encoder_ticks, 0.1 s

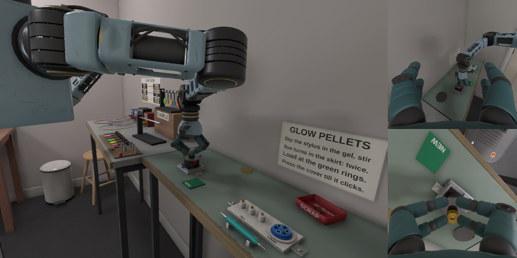R joints 86 49 -103 107 -97 76 124, 449 -187 59, 1 0 -100, -42 91 -1, 9, tips 19 -13 108, 19 13 107, -19 16 108, -19 -16 108. L joints 26 37 -2 124 -76 67 -122, 442 93 381, 25 -96 -12, -97 -25 -4, 112, tips 19 66 131, 19 -66 131, -19 -66 131, -19 66 131. Torso joints 739. Base. Camera -57 -646 316, 73 64 -22, 66 -75 2
3031,2604,875,3263,939,2907,3463,9,19,-13,108,19,13,107,-19,16,108,-19,-16,108,2344,2466,2023,3456,1179,2811,662,112,19,66,131,19,-66,131,-19,-66,131,-19,66,131,739,0,0,2048

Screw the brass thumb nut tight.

3022,2584,882,3257,938,2912,3850,9,19,-14,108,19,13,106,-19,13,107,-19,-13,107,2345,2466,2022,3455,1179,2811,662,112,19,66,131,19,-66,131,-19,-66,131,-19,66,131,740,0,0,2048
